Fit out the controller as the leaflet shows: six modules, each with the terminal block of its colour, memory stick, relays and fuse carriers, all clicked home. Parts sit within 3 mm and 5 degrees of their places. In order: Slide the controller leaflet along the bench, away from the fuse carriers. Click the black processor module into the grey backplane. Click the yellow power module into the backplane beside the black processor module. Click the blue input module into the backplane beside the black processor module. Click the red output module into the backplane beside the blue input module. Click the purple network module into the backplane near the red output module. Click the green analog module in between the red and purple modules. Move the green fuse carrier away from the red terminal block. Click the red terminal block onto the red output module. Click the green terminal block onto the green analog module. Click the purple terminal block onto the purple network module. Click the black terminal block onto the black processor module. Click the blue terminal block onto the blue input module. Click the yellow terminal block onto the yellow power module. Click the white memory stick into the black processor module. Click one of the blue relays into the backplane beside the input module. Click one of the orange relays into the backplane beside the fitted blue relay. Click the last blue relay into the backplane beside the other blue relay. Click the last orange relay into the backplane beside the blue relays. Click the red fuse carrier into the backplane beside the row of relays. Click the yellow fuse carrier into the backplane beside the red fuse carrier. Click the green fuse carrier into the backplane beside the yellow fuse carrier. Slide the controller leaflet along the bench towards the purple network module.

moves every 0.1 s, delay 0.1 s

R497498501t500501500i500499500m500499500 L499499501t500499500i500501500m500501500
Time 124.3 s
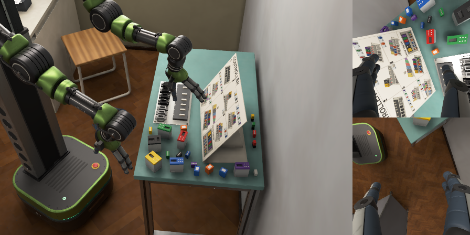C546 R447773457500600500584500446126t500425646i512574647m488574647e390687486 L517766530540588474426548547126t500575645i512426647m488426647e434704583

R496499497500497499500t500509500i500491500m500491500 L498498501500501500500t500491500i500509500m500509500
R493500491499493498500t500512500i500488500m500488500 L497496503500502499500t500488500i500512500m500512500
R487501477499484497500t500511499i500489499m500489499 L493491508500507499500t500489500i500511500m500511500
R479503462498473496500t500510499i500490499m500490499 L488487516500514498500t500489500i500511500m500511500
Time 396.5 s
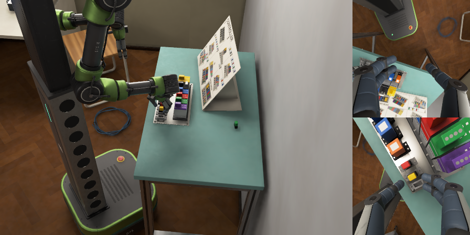C546 R487807558506597522586506450040t500475646i512531647m488532647e424727504 L440776620506600495485505599061t500539646i512461647m488461647e355724614

R547472467476513502500m500496500
R561476469477521501500
R572483477482529499500m500498500
R578491484488534498500
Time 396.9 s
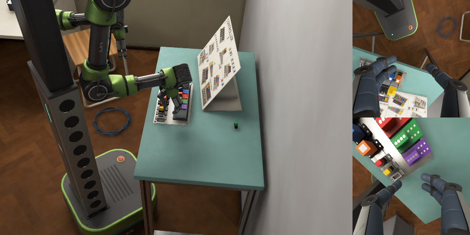C546 R501799548505600497578495438040t500471646i512528647m488529647e431729508 L440776620506600495485505599061t500539646i512461647m488461647e355724614

R581499491494537498500
R582505494499539498500
R582510496502540499500
R581513497505541500500
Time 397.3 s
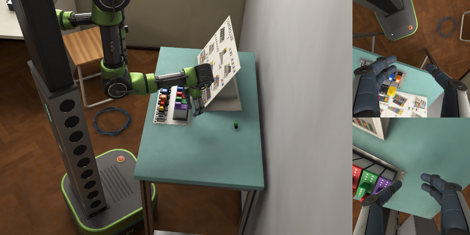C546 R528798544502599488546489412040t500471646i512528647m488528647e448732516 L441776620506600495485505599061t500539646i512461647m488461647e355724614

R581515497507542500500
R579516497507542500500
R576515497506540498500
R569513498505536497500
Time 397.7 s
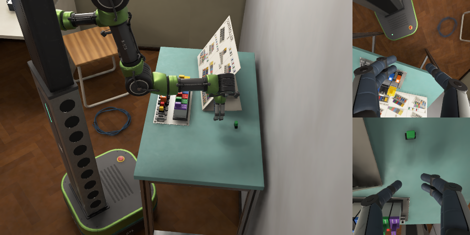C546 R554803543497600495501495400040t500471646i512528647m488528647e469731519 L441776620505600495485505599061t500539646i512461647m488461647e355724614

R552509499504527496500
R535506499503518497500
R518503499501510497500
R509501500
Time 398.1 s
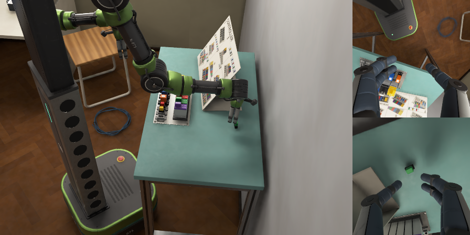C546 R571807543498600500471499404040t500471646i512528647m488528647e483728519 L441776620505600495485505599061t500539646i512461647m488461647e355724614

R503500500500502498500
hold
hold
R500500500
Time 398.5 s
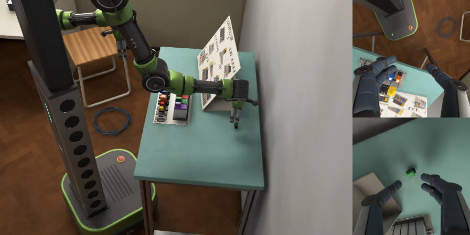C546 R573807543500600500468500405040t500471646i512528647m488528647e485727519 L441776620505600495485505599061t500539646i512461647m488461647e355724615

hold
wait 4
R498498500
hold
hold
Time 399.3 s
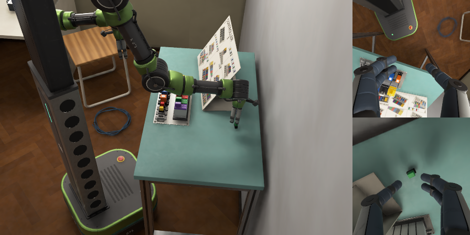C546 R573807543500600500468500405040t500471646i512528647m488528647e485727519 L441776620505600495485505599061t500539646i512461647m488461647e355724614

hold
hold
R498506500t500506500i500494500m500494500
R498513500
R498520500i500494500
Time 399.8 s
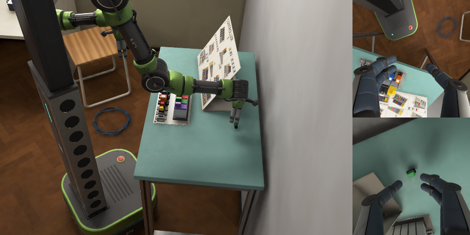C546 R573808543500600500468500405034t500474646i512525647m488526647e484727519 L441776620505600495485505599061t500539646i512461647m488461647e355724614

R498522499t500504499i500497499m500497499
R498520499t500501500m500498500
R498515499500500500500i500499500
R499508500
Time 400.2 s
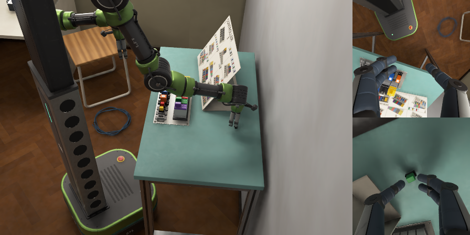C546 R572815543500600500469500405026t500478646i512521646m488522647e487726520 L441776620505600495485505599061t500539646i512461647m488461647e355724614

hold
hold
hold
Rt500511500i500491500
Rt500518497i500484495
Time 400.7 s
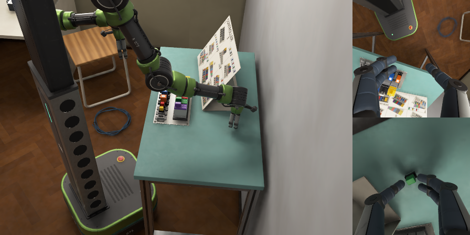C546 R572816543500600500469500405026t500478646i512521647m488521647e488726520 L441776620505600495485505599061t500539646i512461647m488461647e355724614

Rt500518496i500484495
Rt500518494i500482492
Rt500521491i500482492
Rt500522490
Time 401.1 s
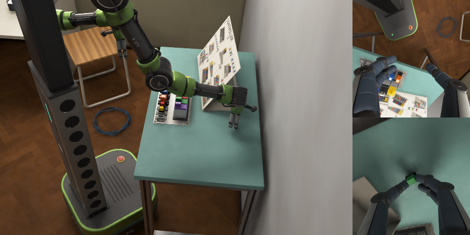C546 R572816543500600500469500405013t500489646i512516646m488521647e488726520 L441776620505600495485505599061t500539646i512461647m488461647e355724614

Rt500520490i500480492
Rt500517491i500477491
Rt500515492i500475490
hold
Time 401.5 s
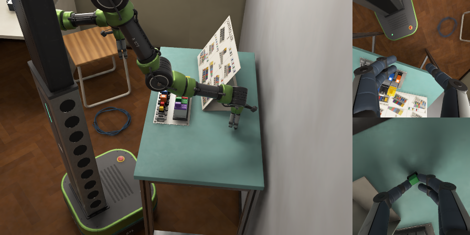C546 R572816543500600500469500405010t500494644i512520647m488521647e488726520 L441776620505600495485505599061t500539646i512461647m488461647e355724614

hold
R499492500
R498482500
R494463500500498500500
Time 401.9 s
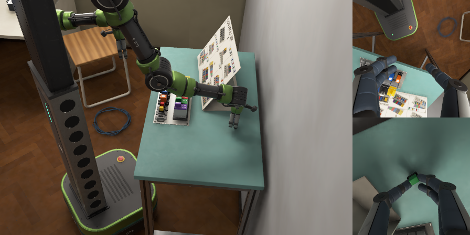C546 R572815543500600500469500405010t500494644i512520647m488521647e488726520 L441776620505600495485505599061t500539646i512461647m488461647e355724614

R487447501500495500500
R475435502499490500500
R463430504499484499500
R449433505498478499500
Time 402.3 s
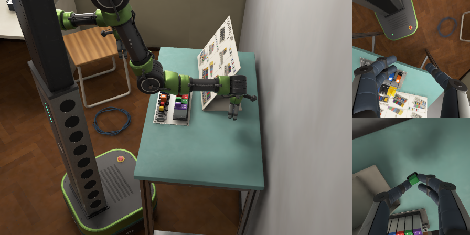C546 R568799543501600500475500403010t500494644i512520647m488521647e480729519 L441776620505600495485505599061t500539646i512461647m488461647e355724614

R438440507498474499500
R428451508498470499500
R422461509498467499500
R417473509498464499500
